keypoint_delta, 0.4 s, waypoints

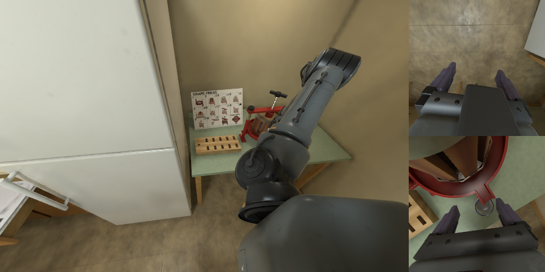R 430 668 595, 13 95 27, 96 -5 -29, 84. L -202 758 -224, 0 100 0, 8 0 100, 94. Base. Head -85 46. Camera 1531, 0 72 69, 100 0 0

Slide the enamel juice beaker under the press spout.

R515545484513491525498503490 L500500500 B500500500 E501500
